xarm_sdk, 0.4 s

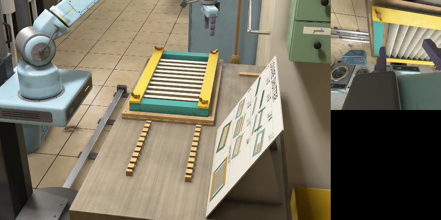R 620 327 185, -1 1 -100, 34 -94 -1, 72. Base. Camera 752 -1459 773, -14 87 -47, 99 16 0
arm.set_servo_cartesian([620.4, 326.7, 184.8, -179.5, 0.3, 19.6])
arm.set_gripper_position(850)
base.move(0.0, 0.0, 0.0)

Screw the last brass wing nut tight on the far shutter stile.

finish()
